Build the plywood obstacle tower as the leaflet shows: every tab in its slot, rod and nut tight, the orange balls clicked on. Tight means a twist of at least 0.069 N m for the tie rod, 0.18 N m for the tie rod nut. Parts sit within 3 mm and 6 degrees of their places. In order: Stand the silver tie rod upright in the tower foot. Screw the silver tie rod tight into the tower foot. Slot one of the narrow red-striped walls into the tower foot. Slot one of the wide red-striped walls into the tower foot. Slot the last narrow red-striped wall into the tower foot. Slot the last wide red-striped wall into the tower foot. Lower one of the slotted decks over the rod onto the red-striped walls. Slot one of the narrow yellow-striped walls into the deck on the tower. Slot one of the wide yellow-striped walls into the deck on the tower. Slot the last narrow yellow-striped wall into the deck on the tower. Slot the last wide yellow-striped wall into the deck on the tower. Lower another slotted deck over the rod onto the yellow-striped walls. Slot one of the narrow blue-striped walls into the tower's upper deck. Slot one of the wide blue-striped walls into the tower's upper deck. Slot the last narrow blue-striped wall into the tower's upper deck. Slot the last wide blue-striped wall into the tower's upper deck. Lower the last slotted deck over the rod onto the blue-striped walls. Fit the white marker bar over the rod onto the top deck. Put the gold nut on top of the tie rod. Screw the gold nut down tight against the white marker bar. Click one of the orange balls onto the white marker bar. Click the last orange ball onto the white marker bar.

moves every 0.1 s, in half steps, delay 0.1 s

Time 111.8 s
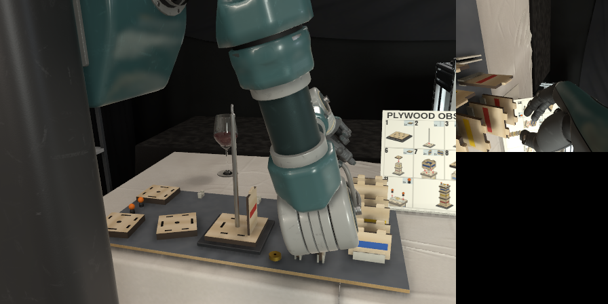C516 R572571471570571501500499600020t515529625i524564625m506565626r490540566l479539560e527556366

R559508531500540498500e515478572
R545524526498536499500e515478562
R523558517498528499500e519480539
R508580506500520498500e515488519
R500562498502512500500e506496507
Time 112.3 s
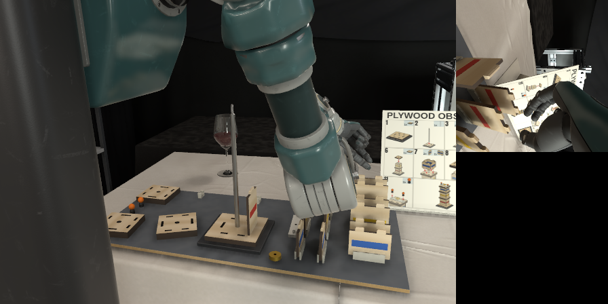C516 R584580477567571478531501595020t515529625i524564625m506565626r490540566l479539560e531551383

R497522497502504500500
hold
hold
R498518499t500505499i500498500m500497499
R498534499t500507499i500496500m500494499
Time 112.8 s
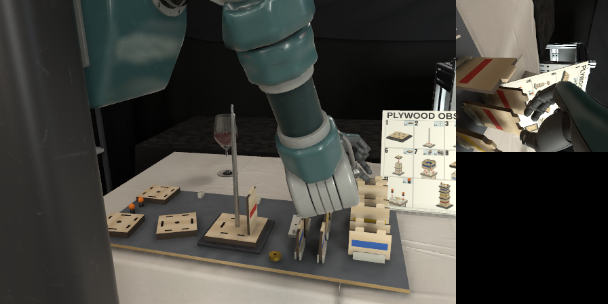C516 R584587477566571476534500594019t515530625i524564625m506564625r490540566l479539560e532550383

R498544499i500496500m500495500
R496538499t500504500i500495500m500496500
R496524499t500503500i500495500m500496500
Rt500503500i500495500m500495500
Rt500504500i500495500
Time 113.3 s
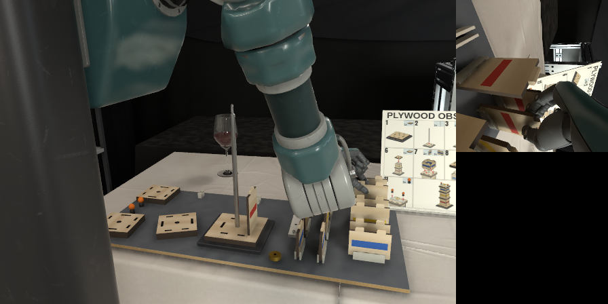C516 R584595476566571476534500594005t515537624i524557625m506557625r490540566l479539560e531551384

Rt500499500i500495500m499500500
Rt500502499i499499499m500499499
R498496499t501506498i499498499m500497499r500500499l500501499
R498478499t501512496i499497498m500495498r500500497l501500497
R498458499t501512496i499495498m500495498
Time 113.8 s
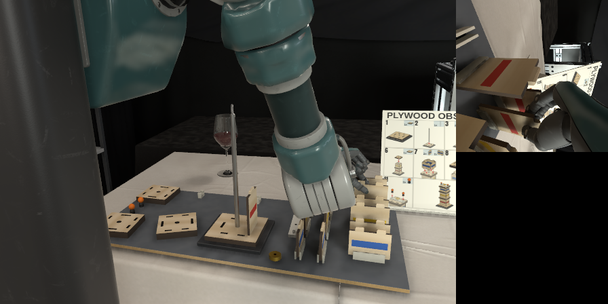C516 R583593477566571476534500594003t515538624i524555625m506555625r490540565l479539559e531551384

R500448498m499495497r500500497l501500497
R498452499r500500497l501500497
R498468499
Rm500495498r500500497l500500498
Rr500500497l500500498
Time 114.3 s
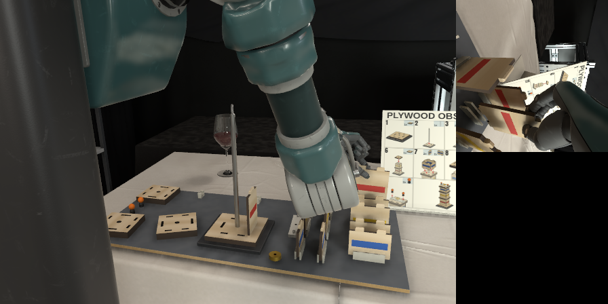C516 R584584476566571476534500594002t515538624i524555625m506555625r490540561l480539555e532550383

hold
R498490500r500501498l500501498
R496454501
R496414499
R486394491r499501499l500501499
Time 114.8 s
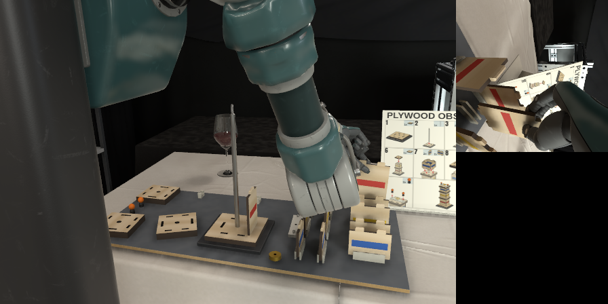C516 R583575477566571476534500594002t515538624i524555625m506555625r490541558l479540552e533550384

R469402483
R442436471
R417472460498498499500m500494497r500501499l500501499
R402498451e482520459
R400510450500500498500e491514455
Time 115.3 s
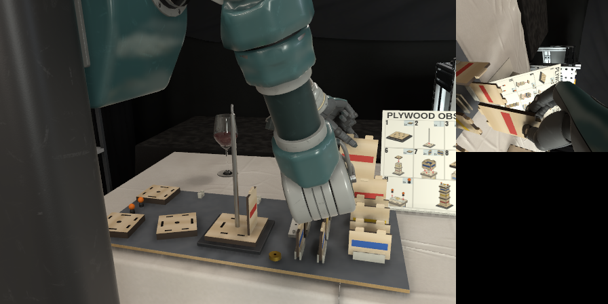C516 R568561469567571477533500595002t515538624i524555625m507555625r490542556l478542551e529553379

R402518449e481516455
R402520449500500498500e476516460
R400518450e484512465
R400516450e480512468
R400518450500500498500e466514469
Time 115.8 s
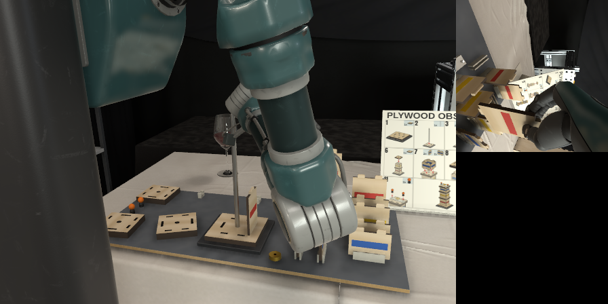C516 R545565457568570478532499595002t515538624i524555625m507555625r490542556l478542551e526556370

R400518450
R400518452
R399520456
R400524466498498499500
R398530479
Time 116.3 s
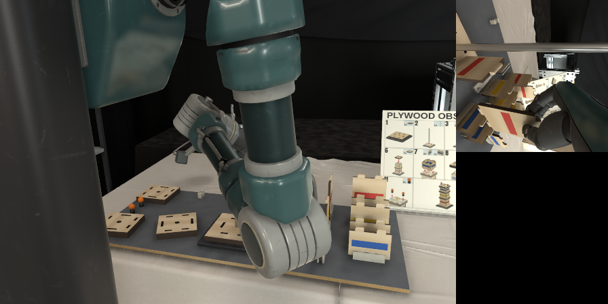C516 R517571444569569478532499595002t515538624i524555625m507555625r490542556l478542551e512559361

R402538503500500498500
R407546526e446498531
R417550548500498498500e464494558
R431552557e487488577
R462542556e505486575
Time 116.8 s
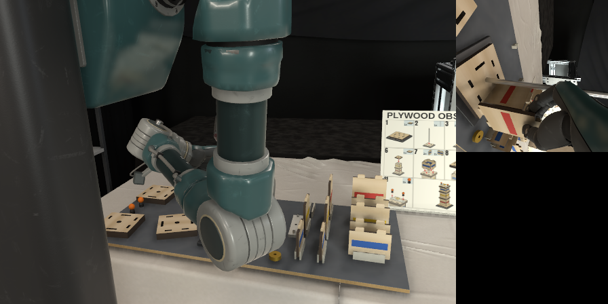C516 R496581450571567478531499595002t515538624i524555625m507555625r490542556l478542551e501559367

R488530546e516486558
R502516524e514492532
R501504506
hold
hold
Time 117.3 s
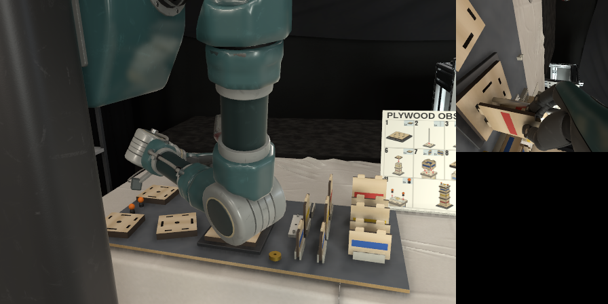C516 R494587458570568478530499595002t515538624i524555625m507555625r490542556l478542551e503557380

R500502502
R501504506e511496514
R501504504500500498500e516494517
R500504500e515496513
R498506499e508498506
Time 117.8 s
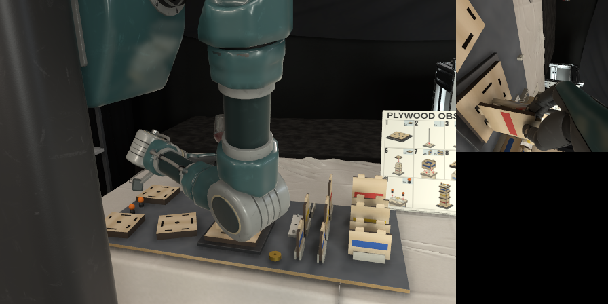C516 R494587459571567478530499595002t515538624i524555625m507555625r490542556l478542551e505556381

R498508499
R498512499
R498514499
hold
hold
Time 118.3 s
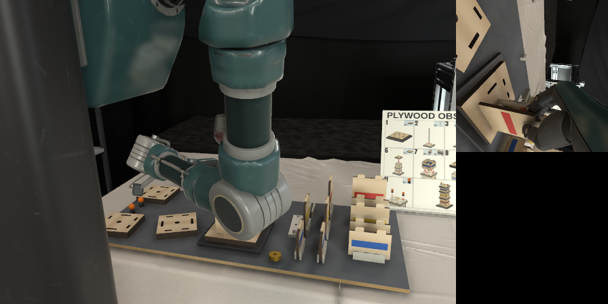C516 R494590459571567478530499595001t515538624i524555625m507555625r490542556l478542551e505556382

hold
Rt500505499i500498500m499497499
R498498499t499500500i500499500m500499500
R498494499t500499500i500501500m500501500
R498488500t500499500i500502500m500502500
R492462502t500498500i500503500m500503500e508494517
R486436503t500498500i500503500m500503500e516488531
R484422493500496500500t500494500i500507500m500507500r500500503l500499503e509492522
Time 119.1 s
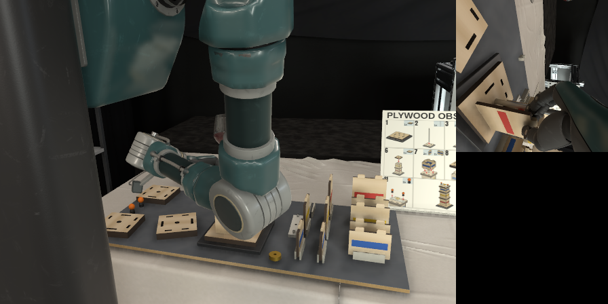C516 R493587459571567478530499595006t515536624i524557626m507557625r490542556l478542551e506555383

R484424477499492502500r500499504e501502496
R483448438497482505500r500497505l501498506e507516449
R484476405495470505500t500498500r500499505e514526402
R489494392495464505500r500499504l500500503e533522387
R497500402497462505500r500501503l500500502
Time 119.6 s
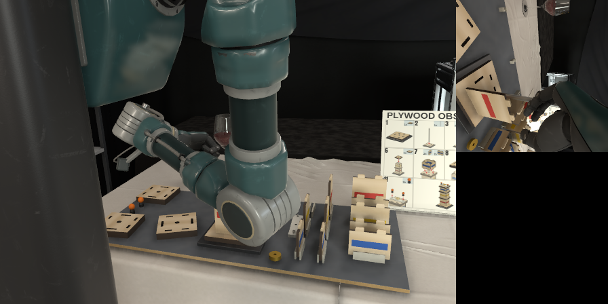C516 R489572449571570487517501598019t515530624i524564626m507564625r490540562l479540556e509557376

R513504433496462507500r500500502l500500502e569498418
R531508464494462508500r500500502l501499502e568492422
R551510496496462507500e581482444
R565512522496462507500
R578512545496462507500
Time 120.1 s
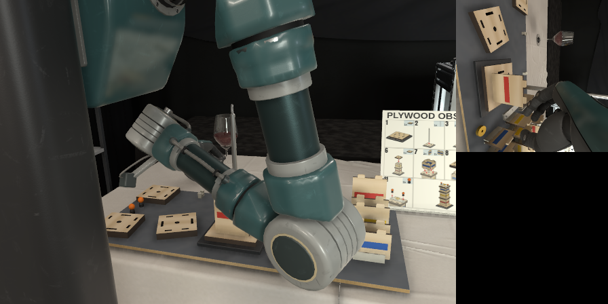C516 R497573436566574511479504598019t515530624i524564626m507564625r490540566l479539559e532555353

R584512560496462507500
R587512566496462507500
R589514565496464509500
R589514565496464509500
R589512565498464509500
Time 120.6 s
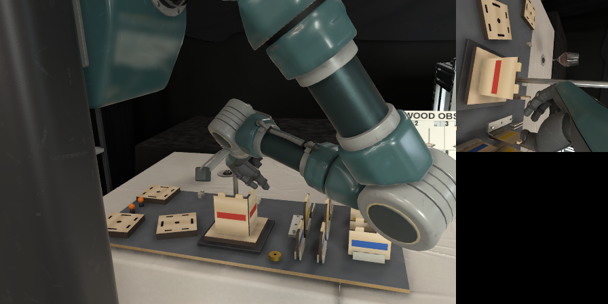C516 R516577450556578527450506586019t515530624i524564626m507564625r490540566l479539559e554543354

R590512567498462509500
R589512565496462509500
R586512562496466507500
R582512559497468507500
R574510554497470507500
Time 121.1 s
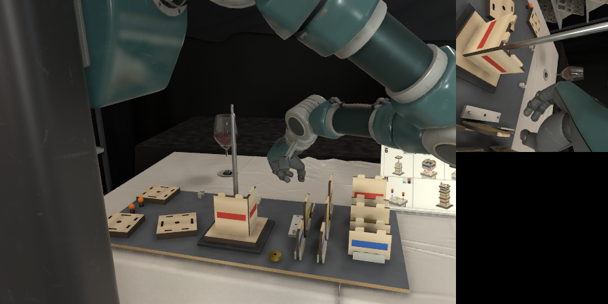C516 R541581469538583541422505563019t515530624i524564626m507564625r490540566l479539559e575520364

R572508551497474507500e518456549
R569508548497474505500e498486546
R570510551497472507500e482510554
R573508557497468507500
R554504545499474506500
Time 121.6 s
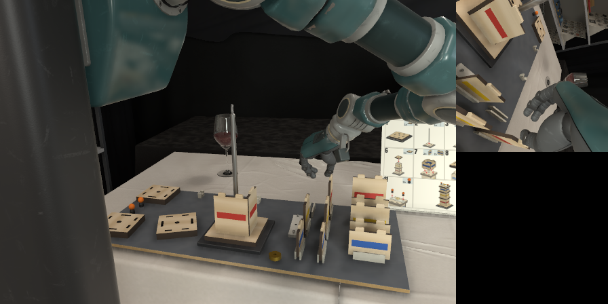C516 R558584482524586545410502544019t515530624i524564626m507564625r490540566l479539559e576515374

R522500522
R500500502500496500500
hold
hold
hold
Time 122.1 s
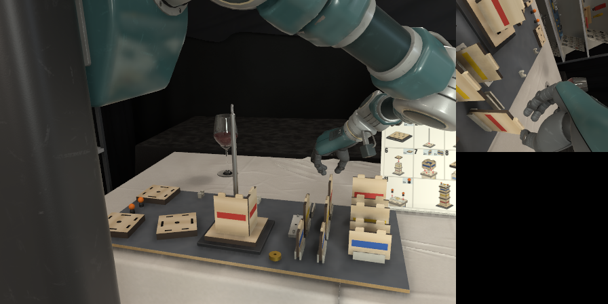C516 R565585488516587547406499533019t515530624i524564626m507564625r490540566l479539559e572518382

hold
R498516499t500503500i500496500m500497500
R498532499t500505500i500494500m500495500
R498542499m500495500
R498538499t500504500i499494500m500495500
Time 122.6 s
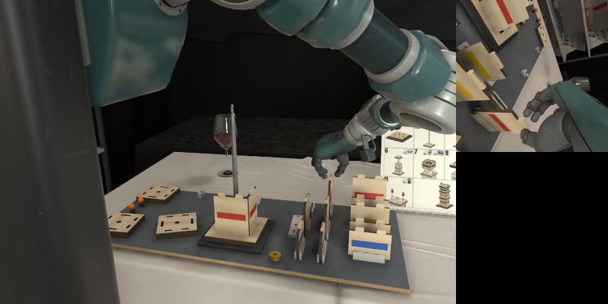C516 R565588488516587547406499533014t515532624i524561626m507562625r490540566l479539559e571519383

R498524499t500504500i499494500m500495500
Rt500504500i500494500m500495500
Rt500504500i500494499m500495500
Rt500501499i500497499m500499499
Rt501506498i499496499m499498499r500500499l500500499
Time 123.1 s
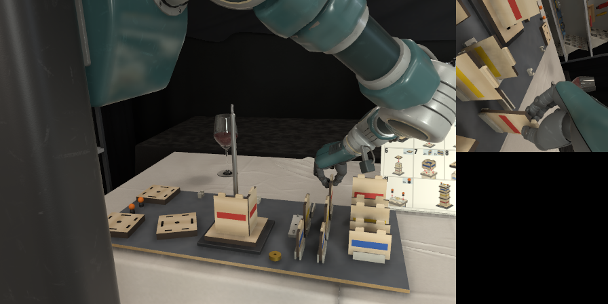C516 R565594488516587547406499533003t515536625i524554626m507555626r490540566l479539559e568522385

R498496499t501511496i498495498m499497498r500500497l500500497
R498478499t501513496i498494498m499496498l501500497
R498458499i498494497r500500497
R498448499i499493497m500495498r500500497l501501497
R498450499
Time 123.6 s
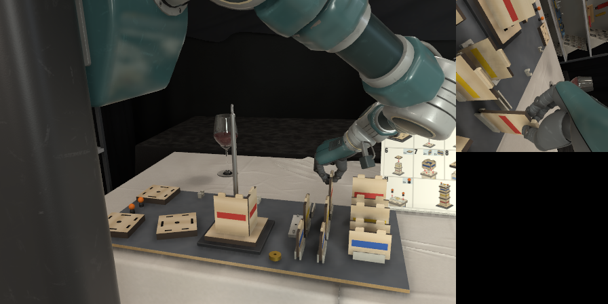C516 R565590488516587547406499533002t515537624i524554626m506554625r490540563l479539557e570520383

R498466499r500500497
Rr500501497l500500498
hold
hold
R498456499r500501498l500501498e518474498
